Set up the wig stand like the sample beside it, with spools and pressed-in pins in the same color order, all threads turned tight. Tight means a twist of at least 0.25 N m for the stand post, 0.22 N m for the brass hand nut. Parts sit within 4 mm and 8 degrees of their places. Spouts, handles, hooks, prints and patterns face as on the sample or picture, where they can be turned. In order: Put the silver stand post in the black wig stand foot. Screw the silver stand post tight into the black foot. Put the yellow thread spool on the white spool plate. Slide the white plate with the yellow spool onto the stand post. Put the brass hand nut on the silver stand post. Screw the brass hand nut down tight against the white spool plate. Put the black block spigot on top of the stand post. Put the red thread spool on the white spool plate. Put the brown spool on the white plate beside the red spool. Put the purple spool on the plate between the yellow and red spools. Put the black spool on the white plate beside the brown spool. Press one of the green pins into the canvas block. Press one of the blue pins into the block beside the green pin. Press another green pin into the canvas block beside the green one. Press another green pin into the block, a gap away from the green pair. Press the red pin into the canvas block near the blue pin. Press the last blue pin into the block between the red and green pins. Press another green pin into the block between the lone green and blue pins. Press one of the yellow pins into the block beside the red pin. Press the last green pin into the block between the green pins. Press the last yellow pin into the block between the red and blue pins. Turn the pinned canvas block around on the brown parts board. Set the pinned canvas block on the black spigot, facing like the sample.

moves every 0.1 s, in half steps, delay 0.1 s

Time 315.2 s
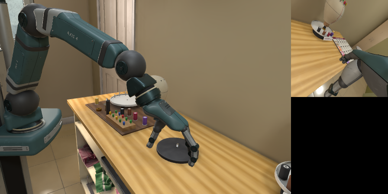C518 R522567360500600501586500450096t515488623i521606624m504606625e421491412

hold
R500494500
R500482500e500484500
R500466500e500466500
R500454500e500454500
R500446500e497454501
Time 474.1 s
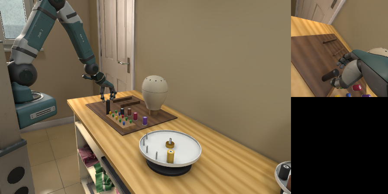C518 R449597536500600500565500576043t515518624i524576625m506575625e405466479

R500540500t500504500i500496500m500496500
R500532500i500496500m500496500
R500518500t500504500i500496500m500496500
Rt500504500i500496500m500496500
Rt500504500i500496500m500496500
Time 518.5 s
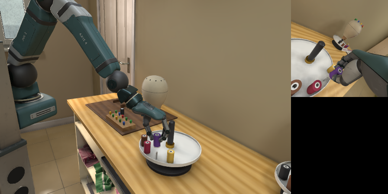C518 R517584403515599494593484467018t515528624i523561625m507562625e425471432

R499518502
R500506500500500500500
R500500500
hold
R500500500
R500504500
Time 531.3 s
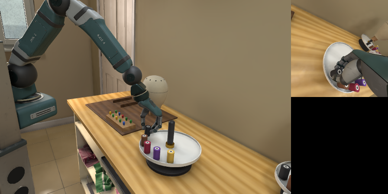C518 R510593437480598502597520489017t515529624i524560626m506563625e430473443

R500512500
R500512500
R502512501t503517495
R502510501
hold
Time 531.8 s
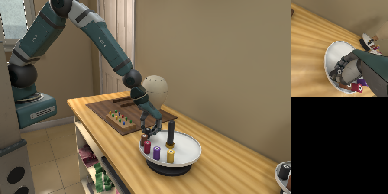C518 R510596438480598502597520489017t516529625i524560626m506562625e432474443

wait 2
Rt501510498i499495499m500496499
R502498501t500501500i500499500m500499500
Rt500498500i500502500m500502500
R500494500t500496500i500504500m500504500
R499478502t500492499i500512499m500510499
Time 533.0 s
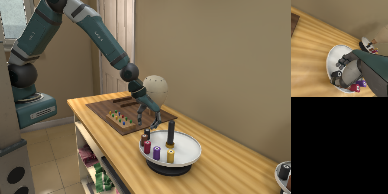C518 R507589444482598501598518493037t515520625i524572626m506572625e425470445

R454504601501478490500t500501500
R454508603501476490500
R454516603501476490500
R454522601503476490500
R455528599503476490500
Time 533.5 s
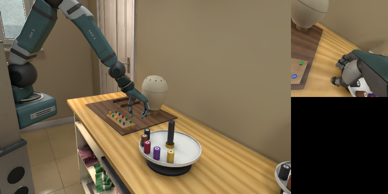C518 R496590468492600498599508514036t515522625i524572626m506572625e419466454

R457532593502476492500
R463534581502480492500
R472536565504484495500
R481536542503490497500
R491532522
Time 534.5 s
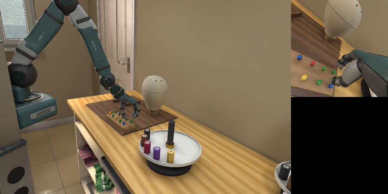C518 R485603491500600500594500534035t515522625i524572626m506572625e424471465

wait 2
R506512502t500506500i500494500m500495500
R511524504
R511530504i500494500m500495500
R506526502t500505500i500493500m500495500
R500514500t500505500i500494500m500495500
Rt500505500i500493500m500495500
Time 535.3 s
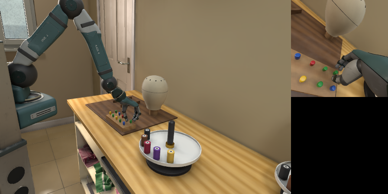C518 R487608492499600500594501534023t515528625i524565626m506567625e429474467

Rt500505500i500493500m500495500
Rt500505500i500493500m500495500
Rt500505500i500493500m500495500
Rt500505500i500494500m500494500
Rt500502500i500497499m500494500
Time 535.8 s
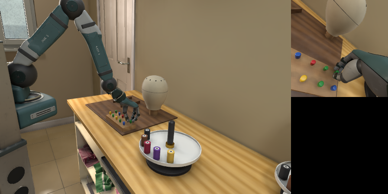C518 R487608492500600500594500534007t515535625i524555626m506559626e429475467

R500502500t500503499i499495498m500498499
Rt501510497i499495498m500497498
Rt502517494i499495498m499496497
Rt503519493m499495497
Rt503519494i499496499m499493497
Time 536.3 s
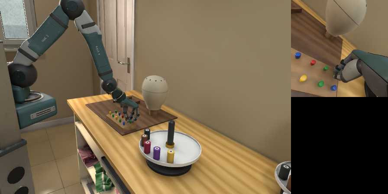C518 R487608492500600500594500534001t514536625i524548625m506556625e429475467

R500496500t503516495m500490496
R500480500t501508498m500491497
R503462503m500491496
R509440513500498500500
R515424526500496500500
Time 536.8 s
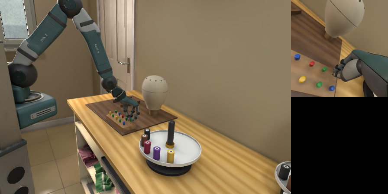C518 R487605492500600500594500534000t515539624i524547625m506558627e426472466

R526412539500494500500
R533408550500492500500
R537410557500490500500
R538410560500490500500
R538410560500492500500
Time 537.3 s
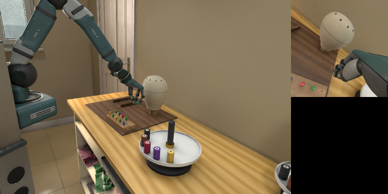C518 R494583502500600500592500540000t515539624i524547624m506558626e415465464

R537410562500492500500
R537412562500492500500
R537412562500494500500
R538414560502494501500
R537418557501494498500
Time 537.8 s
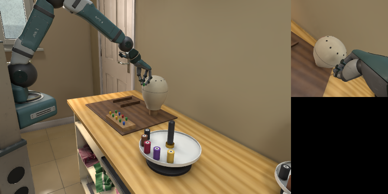C518 R504560517499600499589501546000t515539624i524547624m506558626e412464466

R534430552501494498500
R529446547500496500500
R519476533
R512502521500498500500
R506510508
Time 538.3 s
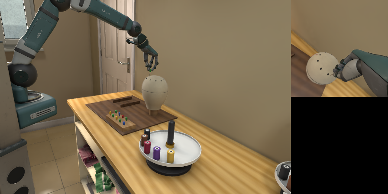C518 R512545529499600499587501550000t515539624i524547624m506558626e415467470

R501506503
hold
hold
hold
Rt501508497m500490495
hold
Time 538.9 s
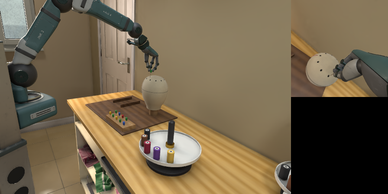C518 R512546531500600500586501550000t515539624i524547624m506558626e416468471

hold
R500502500
R502506501
R502510501
R501512503
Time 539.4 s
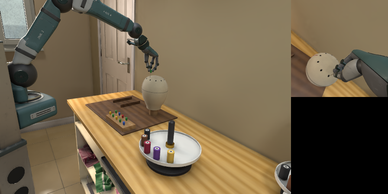C518 R513546531500600500586501550000t515539624i523546624m507558626e417468471

R499512502
R500512500
R500512500
R500512500
R500512500
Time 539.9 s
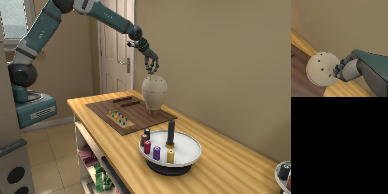C518 R513550531500600500586501550000t515539624i523546624m507558626e418468471

R500508500
hold
hold
R496512501
R494524500
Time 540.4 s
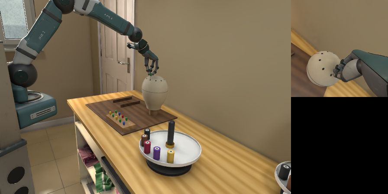C518 R513551531500600500586501550000t515539624i523546624m507558626e418469472

R496528501
R497524501
R498516499
R498510499500500500500t501509497
Rt501511496m499490495
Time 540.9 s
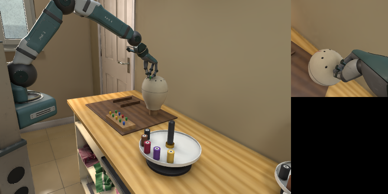C518 R512556531500600500586500550000t515538624i523545624m507557625e419469472

Rt502513496i499498499
Rm499489495
R497512501
R499516502i499497499
hold
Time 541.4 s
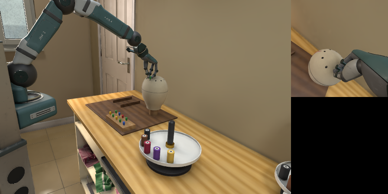C518 R512556531500600500586499550000t515538624i523545624m506557625e419469472

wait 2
R498514499
Rt502510497m500492497
Rt501503499i500499500m500497499
R499512502t500499500i500501500m500501500
R499510502t500497500i501503501m500503500
R498504499t500496500i501507502m500506501
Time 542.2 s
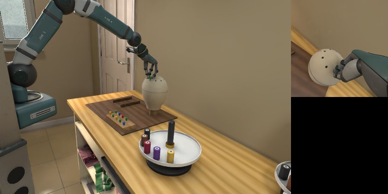C518 R512556531500600500586500550000t515537625i523544624m506557625e419470472

R497486497t501491499i501521501m500513500
R492468491t501493500i501523500m500513500
R478468470500502500500i499527497m500511499
R458480445500506500500i500516499m500501500
R443492426500508500500i500502501m500494500
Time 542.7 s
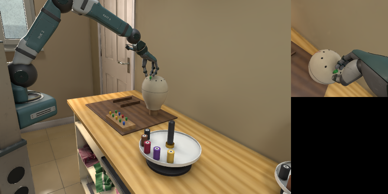C518 R510553528500600500587500550026t515528624i524566624m506572625e416467470

R437500418500508500500i501494502
R437520418500508500500m500495500
R442540423499508502500
R450562432499508502500i500498500
R458576441499508502500
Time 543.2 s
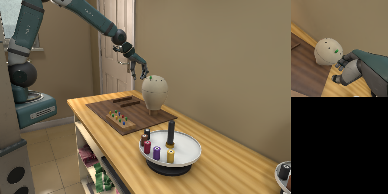C518 R494555509501600500590499544024t515527625i524567625m506566625e401459460

R462586446499506502500
R465588450499506502500
R467590452500506500500
R467590452500508500500
R468590455500508500500
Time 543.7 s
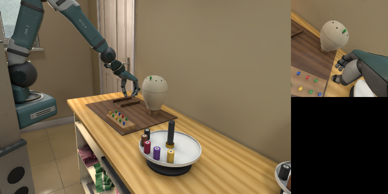C518 R484577496500600500593500538023t515528625i524566625m506566625e403460459

R471586460500506500500
R475576465500506500500
R481566473
R489552482
R494538492
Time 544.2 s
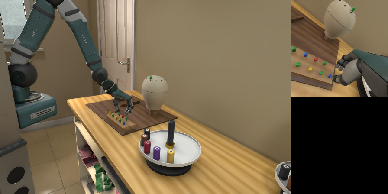C518 R477597486500600500595500532023t515528625i524566625m506566625e416465461

R499520497500500500500
hold
R501500498
hold
hold
hold
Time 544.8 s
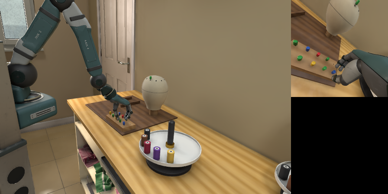C518 R476603485500600500595500532023t515528625i524566625m506566625e420468462

hold
R508512502t500505500i500496500m500495500
R511524504
R510530503t500505500i500496500m500495500
R504526501t500505500i500496500m500495500
R500516500t500505500i500496500m500495500
Rt500505500i500496500m500495500
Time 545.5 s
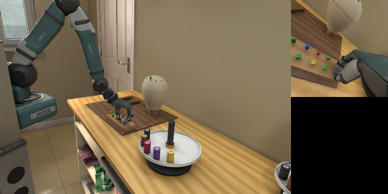C518 R478608486500600500595500532012t515533625i524561625m506560625e426472464

Rt500505500i500495500m500495500
Rt499500500i500495500m500499500
Ri500495500m500500499
Rt500506498i499499499m500497498
Rt501513496i499498499m500494498
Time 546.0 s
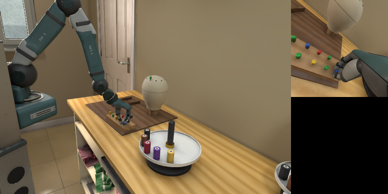C518 R478608486500600500595500532006t515535625i524555626m506557626e426472464

Rt502514496
R500498500i499496498
R500482500i499495498m499493497
R501464503
R507440513500498500500i498494498m499492496
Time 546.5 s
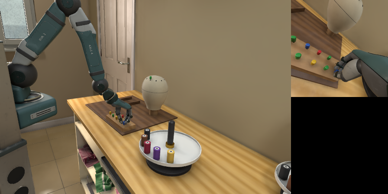C518 R478607486500600500595500532003t515538624i524556625m507557626e425471464

R511426524500496500500
R520414538500494500500
R526408546499492502500
R530408553499490502500
R530408558500490500500
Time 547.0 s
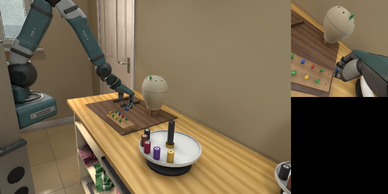C518 R482588492500600500593500536003t516538625i523556625m506556626e410463461

R530408559500490500500
R530410558500490500500t501510497m500494497
R530410558500492500500
R530410559500492500500
R530410559500492500500
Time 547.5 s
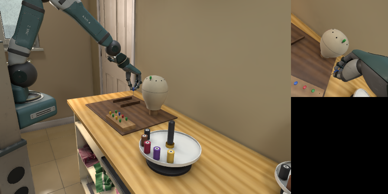C518 R490565506500600499590501544003t516538625i523556625m506556626e402460460

R530412559501492498500
R531414562501492498500
R536422568500492500500
R540444575500492500500
R544472581500492500500
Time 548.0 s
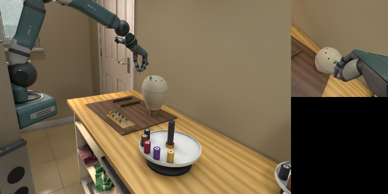C518 R498542522500600499586500551003t516538625i523556625m506556626e403460463

R538504574502492501500t500511496
R530528559t500513496m499493497
R517538534503496499500t500514495i499493497
R508536515501498498500t500512496i499494498
R501520504t501510497i499495498m500494497
